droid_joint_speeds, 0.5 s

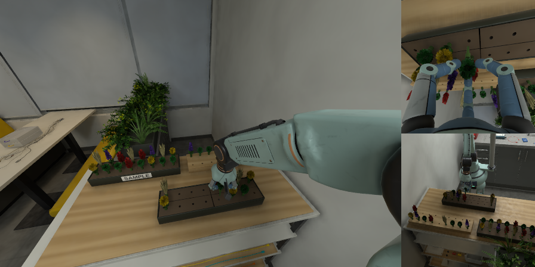R joints -8 -1 122 -10 38 -34, 403 36 166, 23 -6 -97, 64 76 11, 32, tips 0 -24 146, 21 12 146, -21 12 146. Torso joints 270. Base. Camera 61 193 660, 83 -16 -54, -19 -98 0

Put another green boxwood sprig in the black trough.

[-0.03, -0.03, 0.07, -0.03, -0.03, 0.05, 0.88, 0.000, 0.000, 0.000, 0.000, 0.000, 0.000, 0.000, 0.000, 0.000, 0.000, 0.000, 0.000, 0.000]
